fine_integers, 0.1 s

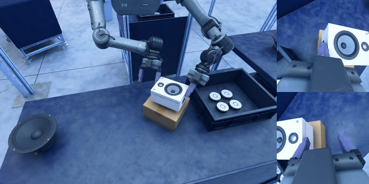R 518 71 190, 62 -18 -76, -44 -89 -15, 90. L 632 264 206, 53 -46 -71, -60 -80 7, 0. Base. Camera 1151 37 788, -68 -2 -73, -1 100 -2
51751,7114,18972,28311,-7454,10826,8959,63212,26402,20595,25275,-8075,10033,0,0,0,0

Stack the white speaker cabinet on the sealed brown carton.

51928,8212,19551,28420,-7408,11303,9400,62415,24981,20423,24909,-8328,9754,0,-12,0,4
